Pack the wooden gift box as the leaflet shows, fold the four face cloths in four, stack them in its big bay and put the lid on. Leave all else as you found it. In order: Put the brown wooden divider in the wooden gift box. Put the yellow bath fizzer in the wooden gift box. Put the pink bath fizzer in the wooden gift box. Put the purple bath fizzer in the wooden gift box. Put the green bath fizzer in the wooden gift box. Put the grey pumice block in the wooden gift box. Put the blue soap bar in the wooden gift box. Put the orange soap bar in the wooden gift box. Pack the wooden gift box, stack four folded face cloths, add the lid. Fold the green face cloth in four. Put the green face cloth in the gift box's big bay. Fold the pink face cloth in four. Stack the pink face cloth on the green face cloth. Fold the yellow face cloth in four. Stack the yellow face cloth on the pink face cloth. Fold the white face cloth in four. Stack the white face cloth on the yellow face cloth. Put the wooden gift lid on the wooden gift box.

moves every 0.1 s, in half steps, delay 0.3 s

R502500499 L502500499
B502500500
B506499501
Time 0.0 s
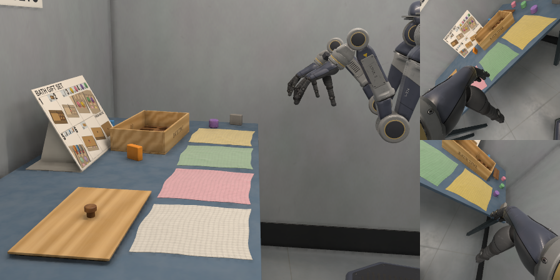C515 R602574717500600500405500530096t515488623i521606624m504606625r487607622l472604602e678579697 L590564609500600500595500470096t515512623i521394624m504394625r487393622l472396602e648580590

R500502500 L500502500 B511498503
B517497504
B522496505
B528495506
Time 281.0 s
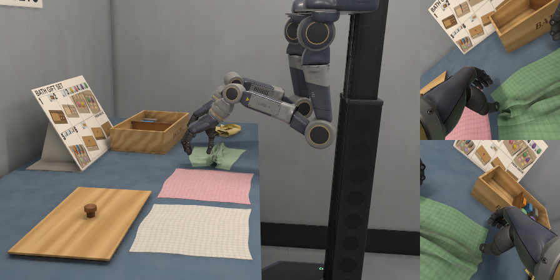C515 R495608664499600493400500507054t515511625i521580625m504581626r488581622l472583609e592583688 L493609612500600508600501495048t515485625i521422625m504422626r488422622l472420609e589582578

R502528500 L502524500i500499500
R502522500 L502518500
R502516500 L502514499
R502512500 L500510500
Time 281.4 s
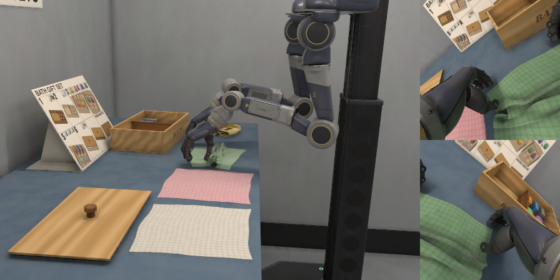C515 R494615663499600492400500506051t515513624i521580625m504580626r488581622l472583609e594583687 L493616612500600508600501495040t515480624i521425625m504425625r488423622l473421609e591582578

R500508500 L500506500
L502506500
hold
R502506500
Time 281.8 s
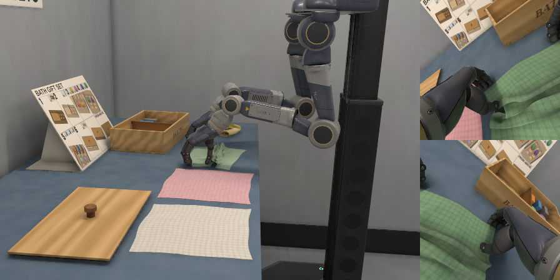C515 R494618663499600492400500506052t515513624i521580625m504580625r488581622l472583609e595583686 L493618612499600508600501495044t515483624i521424625m504424625r488423622l473421609e591582578

Rt500501501
hold
Lt500500501
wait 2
R498506500t500505500i500495500m500495500r500495500l500494500 L500506500t500495500i500505500m500505500r500505500l500504500
R496506501 L498508500
R496506501i500495500m500495500r500495500l500494500 L496508501t500494499r500505500
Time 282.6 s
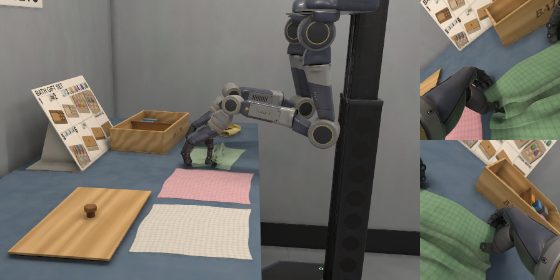C515 R494618663499600492400500506052t515513625i521580625m504580625r488581622l472583609e594583686 L493618612499600508600501495044t515483625i521424625m504424625r488423622l473421610e591582578

R496506501t500505499i500495500m500495500r500495500l500494500 L494506500t500499499i500504500m500505500r500505500l500504500
R494506500i500495500m500495500r500495500l500494500 L494506500i500504500r500505500l500504500
R494506500t500505499i500495500m500495500r500495500l500494500 L494506500i500504500m500504500r500505500l500504500
R496506499t500505500i500495500m500495500r500495500l500495500 L494506500t500498500i500504500m500505500r500505500l500504500
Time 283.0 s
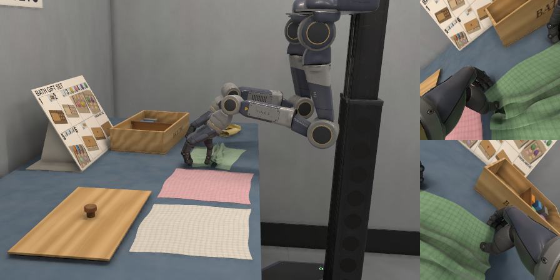C515 R493618663499600492400500506046t515514625i521575625m504577625r488576622l472577609e593583687 L493618612500600508600501495039t515483625i521429625m504429625r488428622l473425609e590582578

R496506499i500495500m500496500r500495500l501495500 L494506500t500498500i500504500r500505500l500505500
R496506499t500505500i500495500m500496500r500495500l501495500 L494506500i500504500m500505500r500505500l500505500
R496506499t500506500i500495500m500495500r500495500l500495500 L494506500i500505500m500505500r500505500l500506500
R494506500t500502500i500495500m500496500r500495500l500495500 L494506500i500505500m500505500r500505500l500506500
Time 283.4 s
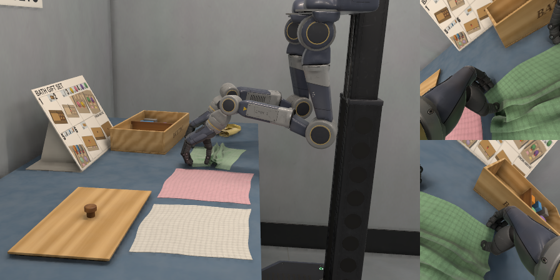C515 R492618664499600493400499506037t515518624i521568625m504571625r488569622l472569609e592583688 L491618612500600508600500495038t515487624i521434625m504435625r488435622l473430610e589582578

R494506500i500495500m500496500r500495500l500495500 L494506500t501495500i500505500m500505500r500505500l500506500
R494506500i500494500m500495500r500495500l500495500 L492506500i500505500m500505500r500505500l500506500
R494506500i500494500r500495500l500495500 Li500505500m500505500r500505500l500506500
R494506500i500494499m500495500r500495500l500495500 L494506500i500505500m500505500r500505500l500506500
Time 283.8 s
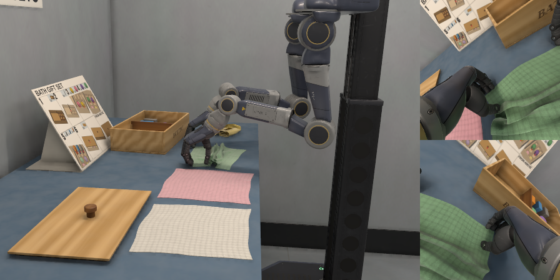C515 R491618664499600492400500506032t515517625i521562626m504566625r488563622l472563609e590583690 L490618612500600508600500495035t514490624i521440625m504441625r488441622l473437610e588582579

R494506500i500494499m500495500r500495500l500495500 L494506500i500505500m500505500r500505500l500506500
R494506500i500495500r500495500l500495500 Li500505500m500505500r500505500l500506500
R494506500i500496500m500495500r500495500l500495500 L496506499i500506500m500505500r500505500l500506499
Ri500495499m500495500r500495500l500495500 Li500506499m500505500
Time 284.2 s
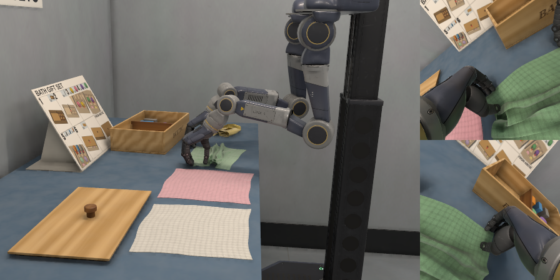C515 R489618664499600492400500506028t515515625i521555625m504562625r488557622l472557609e589583691 L489618612500600508600500495030t515491624i521445626m504446625r488447622l472445610e587583579

Ri500495499m500496500r500494500 Lt500486499i499505498m500502499
Rm500495500 Lt501472495i499511496m500505497
Rm500495500 Lt503462489i498515493m500509495
Rm500495500 Lt503466487i498516492m501510495
